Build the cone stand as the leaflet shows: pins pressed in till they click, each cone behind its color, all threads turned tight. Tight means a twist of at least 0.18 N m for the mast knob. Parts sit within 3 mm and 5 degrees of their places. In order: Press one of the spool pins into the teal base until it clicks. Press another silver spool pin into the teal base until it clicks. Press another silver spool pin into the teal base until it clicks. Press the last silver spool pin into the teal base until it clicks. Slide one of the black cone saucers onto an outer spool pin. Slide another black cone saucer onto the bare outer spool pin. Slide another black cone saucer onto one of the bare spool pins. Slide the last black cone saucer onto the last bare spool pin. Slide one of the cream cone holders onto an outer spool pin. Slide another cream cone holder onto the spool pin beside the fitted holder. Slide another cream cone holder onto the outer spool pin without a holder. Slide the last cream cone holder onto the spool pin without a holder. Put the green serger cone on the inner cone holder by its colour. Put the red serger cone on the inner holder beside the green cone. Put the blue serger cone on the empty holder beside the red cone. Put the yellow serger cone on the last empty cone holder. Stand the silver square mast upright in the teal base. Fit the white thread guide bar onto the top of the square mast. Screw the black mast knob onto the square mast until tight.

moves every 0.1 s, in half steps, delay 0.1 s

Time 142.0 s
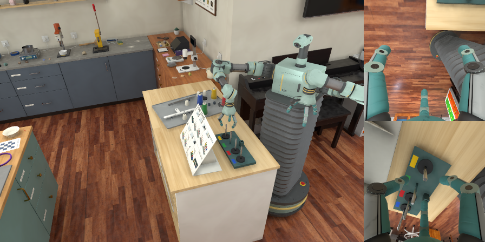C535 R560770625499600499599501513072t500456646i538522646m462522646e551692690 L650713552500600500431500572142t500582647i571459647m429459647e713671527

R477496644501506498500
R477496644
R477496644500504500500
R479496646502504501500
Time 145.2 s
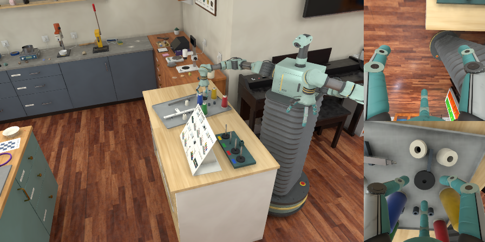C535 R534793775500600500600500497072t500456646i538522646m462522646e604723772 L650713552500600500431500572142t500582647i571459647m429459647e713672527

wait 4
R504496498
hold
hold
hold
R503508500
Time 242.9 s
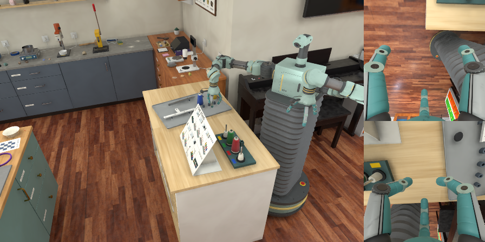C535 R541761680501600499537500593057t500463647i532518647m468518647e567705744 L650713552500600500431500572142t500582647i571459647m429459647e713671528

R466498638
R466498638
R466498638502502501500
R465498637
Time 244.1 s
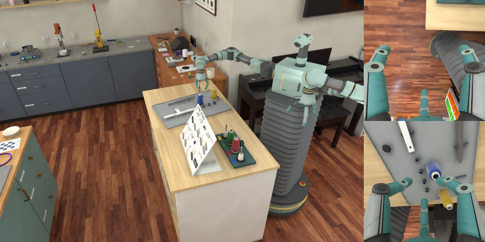C535 R524762744501600499540500592057t500463647i532518647m468518647e591699767 L650713552500600500431500572142t500582647i571459647m429459647e713671527

R494550539
R498550519
R501536506
hold
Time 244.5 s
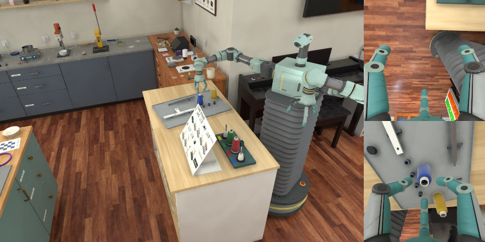C535 R522770751501600500540500592057t500463647i532518647m468518647e590699767 L650713552500600500431500572142t500582647i571459647m429459647e713671527

hold
hold
hold
hold
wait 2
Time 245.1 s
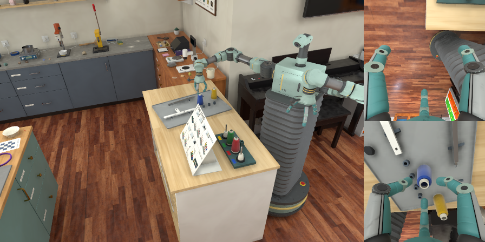C535 R522772751500600500540500592057t500463647i532518647m468518647e590700766 L650713552500600500431500572142t500582647i571459647m429459647e713671527

R504496498
hold
hold
R504496498
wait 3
R504510501
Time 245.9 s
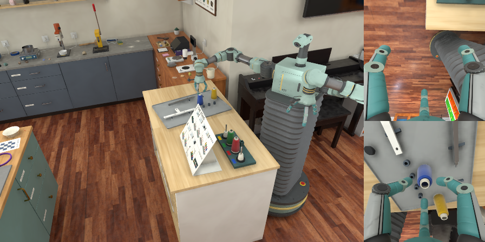C535 R522772751500600500540500592057t500463647i532518647m468518647e590700767 L650713552500600500431500572142t500582647i571459647m429459647e713671527

R506526502
R506540502e493516496
R504548501t500504500i496498500m504498500
R504546501t500505500i495497500m505497500
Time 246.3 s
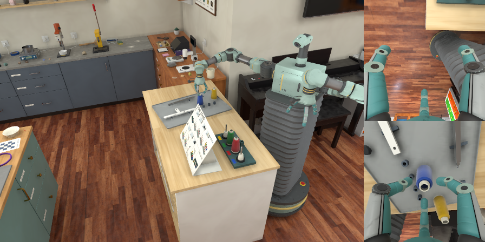C535 R523776751500600500540500592057t500463647i532518647m468518647e590700766 L650713552500600500431500572142t500582647i571459647m429459647e713671527

R503540500t500505500i495497500m505497500
R504526501t500505500i495497500m505497500
Rt500505500i495497500m505497500
Rt500505500i495497500m505497500
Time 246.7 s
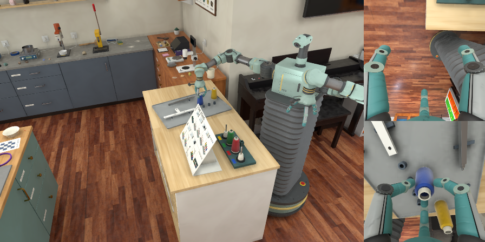C535 R523783751500600500540500592043t500470647i526515647m474515647e589702766 L650713552500600500431500572142t500582647i571459647m429459647e713671528

R503498500t500502500i495497500m505497500
Rt500503499i495498498m505497498
Rt500507497i490495495m509495495
R503494500t500512496i485492493m514492493
R503476500t500511496
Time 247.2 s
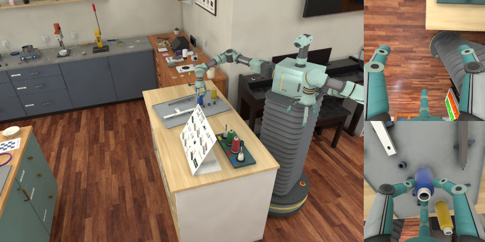C535 R523783751500600500540500592038t500473647i523513647m476513647e589702766 L650713552500600500431500572142t500582647i571459647m429459647e713671528

R505450497
R507424485m514492494
R511406470
R517408444
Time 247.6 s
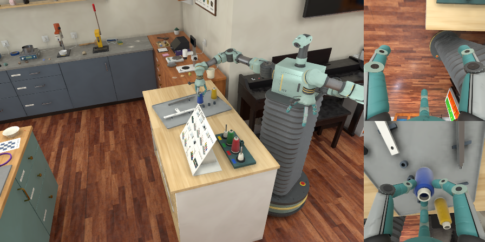C535 R523778750500600500540500592037t500473646i523513646m477513646e590701767 L650713552500600500431500572142t500582647i571459647m429459647e713672527

R525420419
R531440396e488504493
R535458379e480508486
R538466368
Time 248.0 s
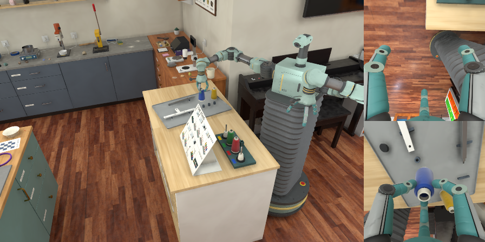C535 R526765739500600500540500592037t500473646i523513646m477513646e591699767 L650713552500600500431500572142t500582647i571459647m429459647e713672528

R539470364
R539472364
R539472364
R539472364
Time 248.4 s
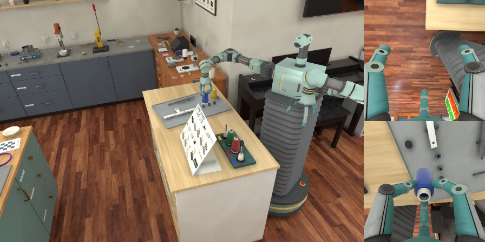C535 R532760715500600500540500592037t500473646i523513646m476513646e584701762 L650713552500600500431500572142t500582647i571459647m429459647e713671528

R541472363i487491494m515493494
R542474364
R542472364
R539472364
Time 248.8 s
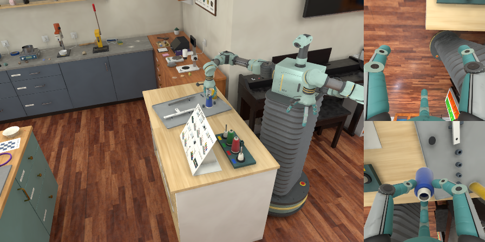C535 R537757696500600500540500592037t500473646i523513646m477513646e576702755 L650713552500600500431500572142t500582647i571459647m429459647e713671528

R539472364
R539472364e427508393
R541472363
R541472363
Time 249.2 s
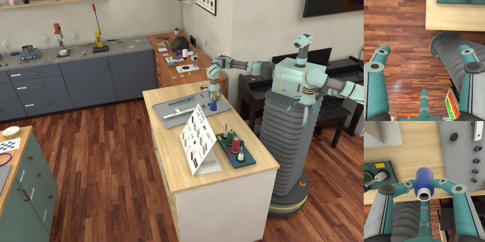C535 R543753674500600500540500592037t500473646i523513646m477513646e565705740 L650713552500600500431500572142t500582647i571459647m429459647e713671528

R541472363
R542472364
R541472365
R541472365
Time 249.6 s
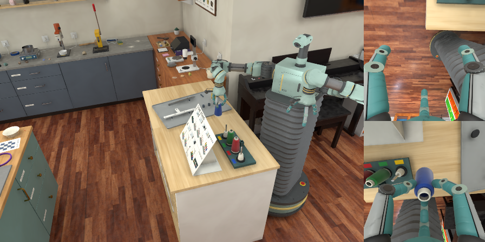C535 R549749652500600500540500592037t500473646i523513646m477513646e555705721 L650713552500600500431500572142t500582647i571459647m429459647e713671527

R539472364
R541472363499500502500
R541472363
R542472364
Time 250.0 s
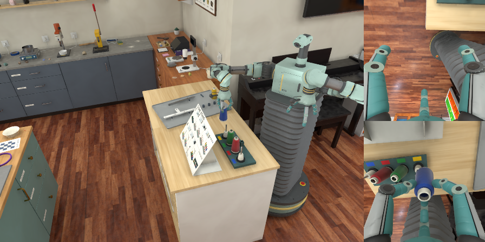C535 R554745630500600500540500592037t500473646i523513646m477513646e551703698 L650713552500600500431500572142t500582647i571459647m429459647e713671528

R541472365
R541472365
R539472364
R539472364t500511496m513492495
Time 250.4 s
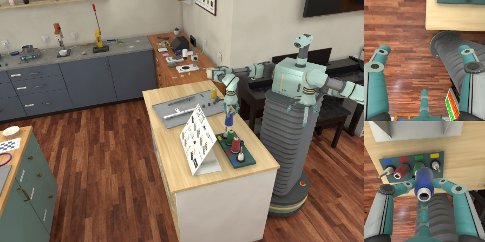C535 R560741608500600500540500592037t500473646i523513646m477513646e552700676 L650713552500600500431500572142t500582647i571459647m429459647e713671527

R538474366
R540474367
R538476368e568480367
R535488381
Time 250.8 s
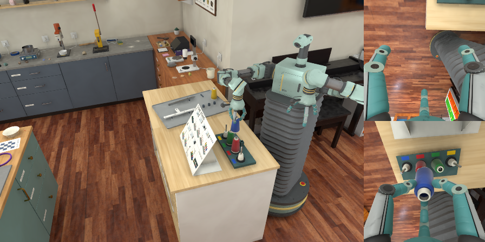C535 R566737586500600500540500592037t500473646i523513646m477513646e559695654 L650713552500600500431500572142t500582647i571459647m429459647e713671528

R531504396
R524534424
R515558447
R510566472
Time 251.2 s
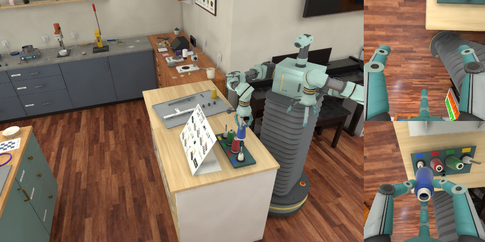C535 R571738568500600500540500592037t500473646i523513646m477513647e569694637 L650713552500600500431500572142t500582647i571459647m429459647e713671527

R505560488
R501540498
hold
R502506504
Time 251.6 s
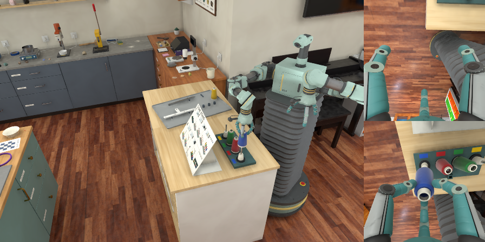C535 R572748564500600500540500592037t500473646i523513646m477513647e571701634 L650713552500600500431500572142t500582647i571459647m429459647e713671527

R502500504
hold
hold
hold
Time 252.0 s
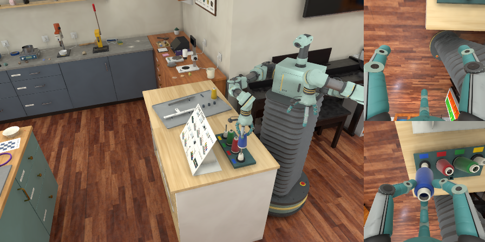C535 R572749564500600500540500592037t500473646i523513646m477513647e570701634 L650713552500600500431500572142t500582647i571459647m429459647e714671527

hold
R501498506
R499498507
hold
R499496507
hold
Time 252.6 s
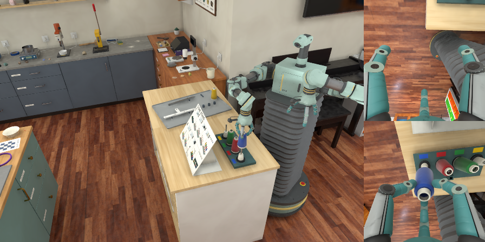C535 R572749564500600500540500592037t500473646i523513646m477513647e570702634 L650713552500600500431500572142t500582647i571459647m429459647e714671527

hold
hold
R502504504
R503512503
R502522504
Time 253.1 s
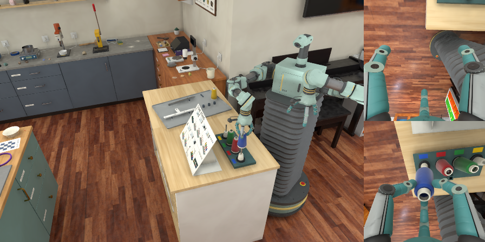C535 R572749564500600500540500592037t500473646i523513646m477513647e570702634 L650713552500600500431500572142t500582647i571459647m429459647e714671527

R502528504
R502544504m514493494
R501560506
R501576506
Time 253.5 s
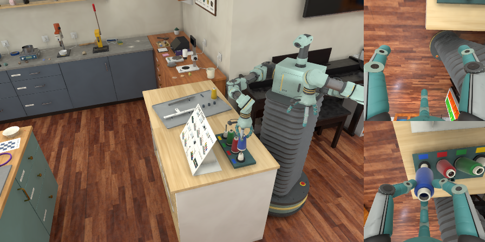C535 R572755564500600500540500592037t500473646i523513646m477513646e570705635 L650713552500600500431500572142t500582647i571459647m429459647e714671527

R500584503
R502584504
R502578504
R502562504
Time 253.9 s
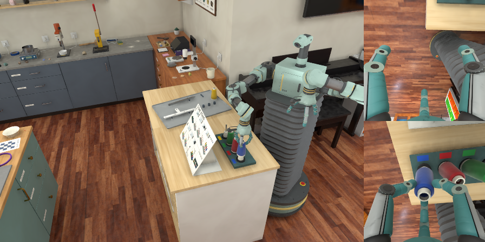C535 R572769564500600500540500592037t500473646i523513646m477513646e570713635 L650713552500600500431500572142t500582647i571459647m429459647e714671527

R500544503t500508497i490494496m510495496
R502524504t500503499i497498499m504498499
R500510503t500499500i501500500m499500500
Rt500498500i502501500m498501500
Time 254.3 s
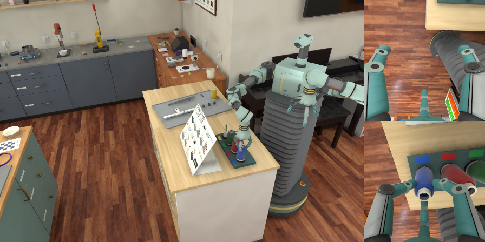C535 R572776564500600500540500592038t500473647i524513647m476514647e571719635 L650713552500600500431500572142t500582647i571459647m429459647e714671527

Rt500497500i502501500m497502500
Rt500496500i503502500m497502500
Rt500493500i507504500m493504500
Rt500494500
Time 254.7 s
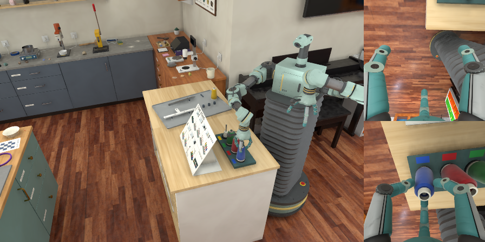C535 R572776564500600500540500592046t500468647i527515647m473516647e571719635 L650713552500600500431500572142t500582647i571459647m429459647e714671527

hold
hold
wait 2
R502476504
R501452508
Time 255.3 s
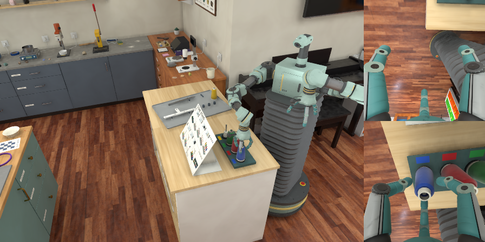C535 R572776564500600500540500592058t500463647i532518647m468519647e571719635 L650713552500600500431500572142t500582647i571459647m429459647e714671527

R499426517
R498414534
R496420559
R494438586
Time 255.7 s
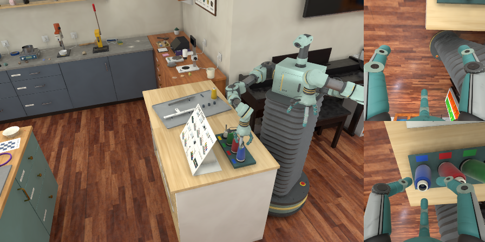C535 R572767566499600500540501592058t500463647i532518647m468519647e569714637 L650713552500600500431500572142t500582647i571459647m429459647e714671527

R491462612501502498500
R490480632
R490492642
R491496646501502498500
